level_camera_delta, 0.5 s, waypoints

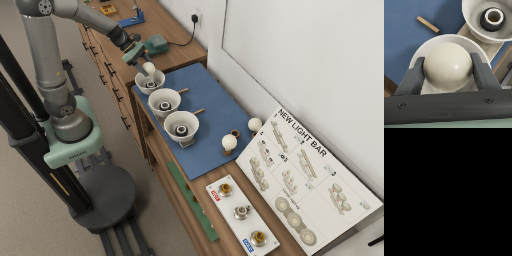R -193 798 977, 61 76 -22, -34 0 -94, 58. Base. Camera 953, 0 78 62, 100 -1 0

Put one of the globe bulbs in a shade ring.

R499517500500500500495 B500501500
